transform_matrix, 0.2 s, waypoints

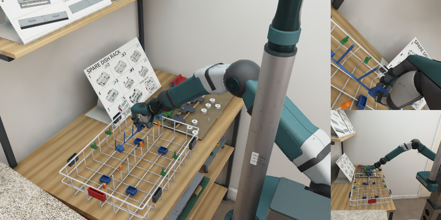R 277 696 160, 16 15 -98, 16 97 17, 6, tips 15 34 124, 24 55 126, 6 57 125. Base. Camera -600 87 998, 71 40 -58, 49 -87 0
matrix: -0.973 0.162 0.163 0.277 0.187 0.971 0.148 0.696 -0.135 0.175 -0.975 0.160; gripper: 0.006; thumb: 0.015 0.034 0.124; index: 0.024 0.055 0.126; middle: 0.006 0.057 0.125
base: 0.000 0.000 0.000

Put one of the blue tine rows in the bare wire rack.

matrix: -0.983 0.098 0.156 0.207 0.123 0.979 0.160 0.738 -0.137 0.176 -0.975 0.120; gripper: 0.000; thumb: 0.019 0.055 0.116; index: 0.021 0.043 0.121; middle: 0.006 0.048 0.121
